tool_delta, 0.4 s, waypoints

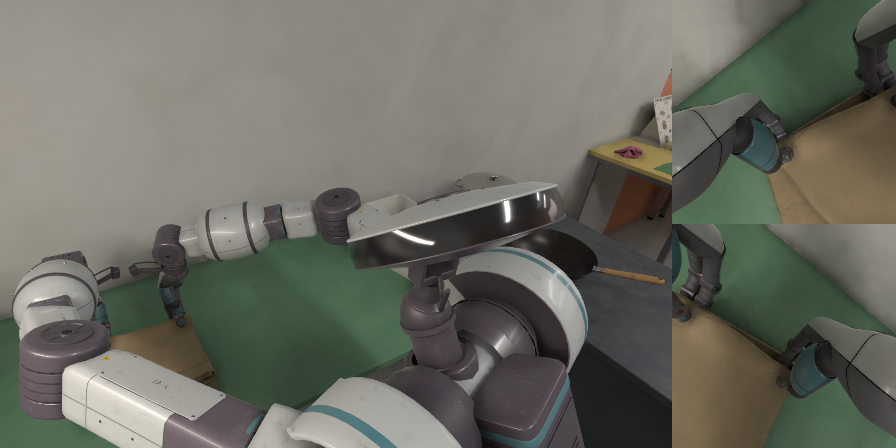R -424 897 910, 25 88 -41, -45 48 75, 4, tips 20 47 152, 31 70 154, 7 73 154. L -595 897 819, 25 87 -41, 45 -48 -75, 1, tips 26 -49 151, 31 -72 154, 6 -70 153. Base. Camera 962, 1 53 85, 100 -3 0

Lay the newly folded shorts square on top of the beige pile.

R500520503501500500496t505529488i498481492m499490496 L499479503498499500499t499475489i497521491m501508496 B500500500
